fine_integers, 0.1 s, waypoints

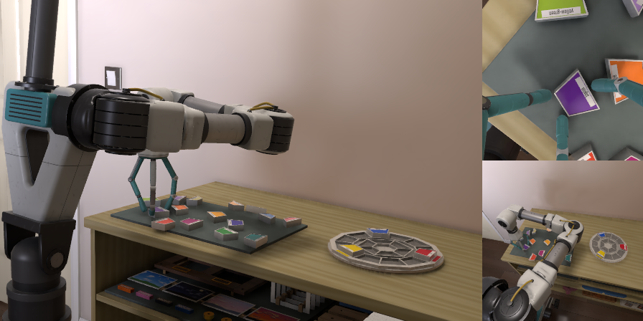R 416 55 29, 0 0 -100, 26 -96 0, 48, tips 0 -22 199, 41 23 200, -19 11 200. Base. Camera -776 -1072 494, 80 56 -19, 58 -81 4
41592,5451,2876,-31099,-4152,-27,4802,0,-2212,19916,4093,2330,19979,-1927,1064,19955,0,0,0

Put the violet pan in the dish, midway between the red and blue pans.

41588,5434,2926,-31106,-4108,-30,4047,0,-1712,20016,3493,2030,19979,-1327,764,19955,-6,-63,1
